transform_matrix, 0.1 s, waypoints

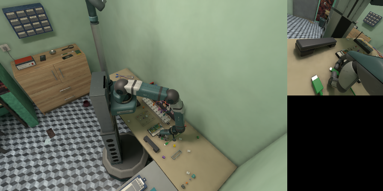R 359 -165 -3, -11 -14 -98, -79 62 0, 0, tips 19 36 105, 20 60 106, 6 43 71. Base. Camera 74 -774 1249, 12 68 -73, 99 -16 1
matrix: -0.609 -0.786 -0.108 0.359 -0.773 0.618 -0.143 -0.165 0.179 -0.004 -0.984 -0.003; gripper: 0.000; thumb: 0.019 0.036 0.105; index: 0.020 0.060 0.106; middle: 0.006 0.043 0.071
base: 0.000 0.000 0.000

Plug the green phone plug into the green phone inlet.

matrix: -0.607 -0.788 -0.104 0.359 -0.776 0.616 -0.139 -0.165 0.174 -0.004 -0.985 -0.003; thumb: 0.018 0.039 0.102; index: 0.019 0.055 0.104; middle: 0.006 0.043 0.069
base: 0.000 0.000 -0.001
